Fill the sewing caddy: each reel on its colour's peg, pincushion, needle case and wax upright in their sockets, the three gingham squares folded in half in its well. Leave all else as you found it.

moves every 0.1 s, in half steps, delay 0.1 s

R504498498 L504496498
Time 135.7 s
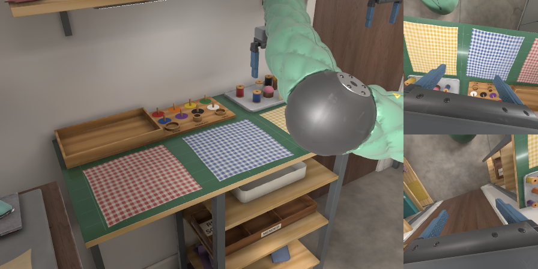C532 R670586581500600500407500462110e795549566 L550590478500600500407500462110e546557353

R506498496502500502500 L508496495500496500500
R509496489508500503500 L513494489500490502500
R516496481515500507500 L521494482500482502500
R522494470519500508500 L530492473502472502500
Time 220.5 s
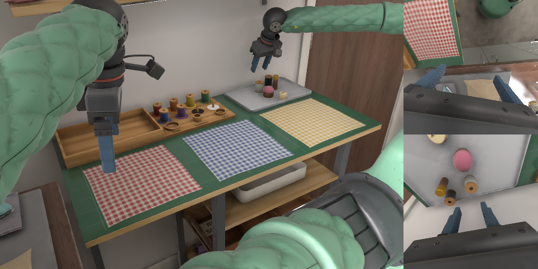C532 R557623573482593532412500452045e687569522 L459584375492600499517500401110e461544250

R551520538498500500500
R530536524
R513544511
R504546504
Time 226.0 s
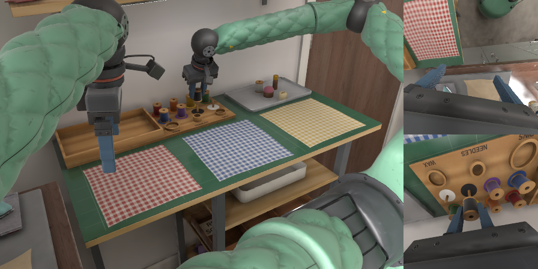C532 R493627523483593532412500453031e627561522 L459584375492600499517500401110e461543250

hold
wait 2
R502500500
R500504498
R500508498
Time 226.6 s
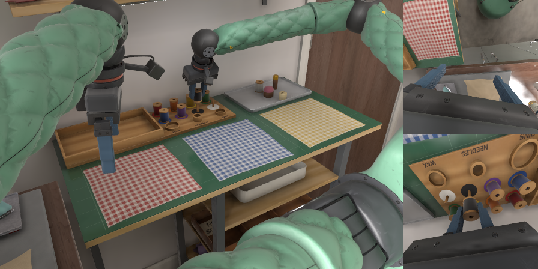C532 R493627523483593532412500452031e627561522 L459584375492600499517500401110e461543250

R502508500
R502508500
R502506500
R504508498
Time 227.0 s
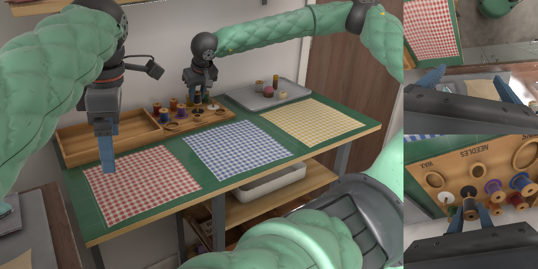C532 R493630523483593532412500453031e627562522 L459584375492600499517500401110e461543250

R504506498
R502508500
R502506500
R502506500
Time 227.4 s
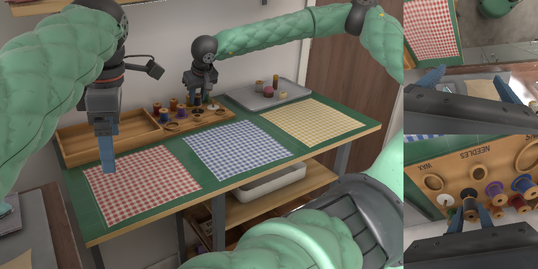C532 R493632523483593532412500452031e627564523 L459584375492600499517500401110e461543250

R502506498
R504508498
R504508500
R502508500
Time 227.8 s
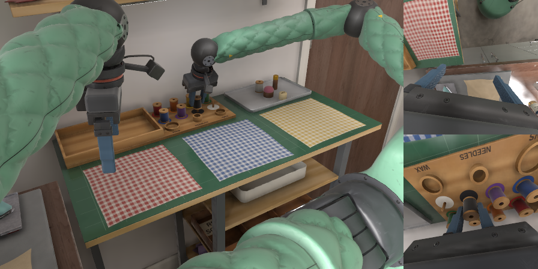C532 R493634523483593532412500452031e626565523 L459584375492600499517500401110e461543250

R502508500
R504508500
R504508500
R502506498
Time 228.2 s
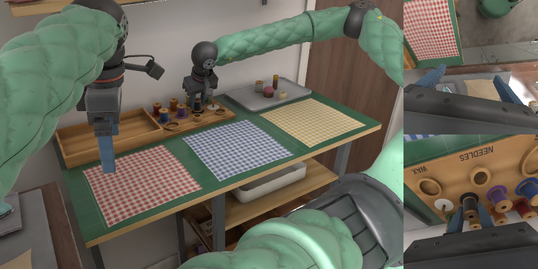C532 R493637523483593532412500452031e626566523 L459584375492600499517500401110e461543250

R502502498
hold
hold
R504498500500500500511
hold
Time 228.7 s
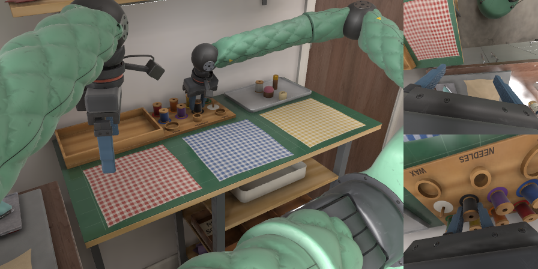C532 R493638523483593532412500453031e626567523 L459584375492600499517500401110e461543250

hold
hold
hold
hold
R502484500
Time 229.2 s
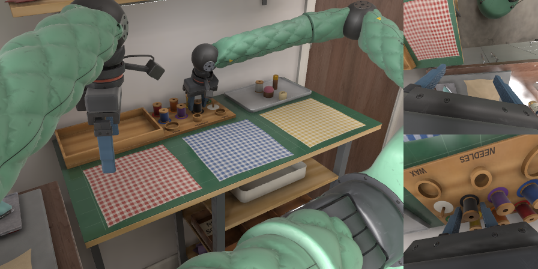C532 R493638523483593532412500453042e626567523 L459584375492600499517500401110e461543250

R502470500e494488495
R504452500e495478492
R508444501
R525444516
